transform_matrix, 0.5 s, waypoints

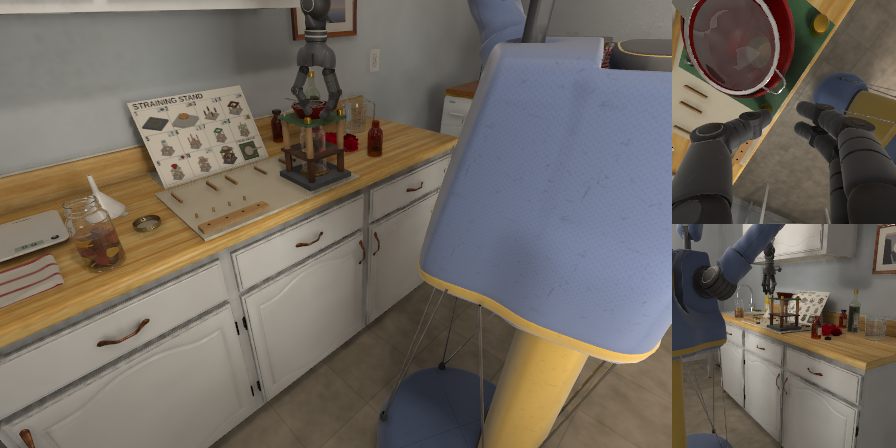R 593 -80 1179, 5 0 -100, -97 -24 -5, 30, tips 0 -27 176, 15 25 178, -15 25 178. Base. Camera -35 776 1426, 48 -71 -52, -84 -54 -2
matrix: 0.235 -0.971 0.051 0.593 -0.972 -0.235 -0.002 -0.080 0.014 -0.050 -0.999 1.179; gripper: 0.030; thumb: 0.000 -0.027 0.176; index: 0.015 0.025 0.178; middle: -0.015 0.025 0.178
base: 0.000 0.000 0.000

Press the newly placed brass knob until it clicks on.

matrix: 0.235 -0.971 0.051 0.593 -0.972 -0.235 -0.002 -0.080 0.014 -0.049 -0.999 1.171
